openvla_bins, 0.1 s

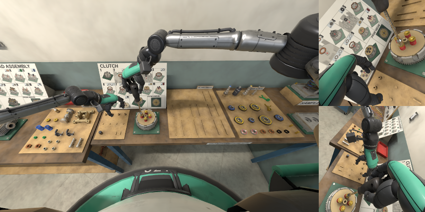R -104 -67 463, 1 63 78, -99 -12 11, 25, tips 15 28 124, 22 68 125, 4 68 125, -13 62 122, -28 64 109. L -239 24 598, 0 64 77, -56 64 -53, 60, tips 15 -9 124, 23 -84 126, 6 -84 125, -10 -41 66, -21 -39 59. Base. Head -3 51. Camera 596, 0 -62 -78

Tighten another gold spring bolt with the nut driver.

128 128 128 129 147 152 25 128 127 128 128 129 128 128 129 128 128 128 128 128 128 128 128 128 128 128 128 128 160 128 128 128 128 128 128 128 128 128 128 128 128 128 128 128 128 128 128 128 128
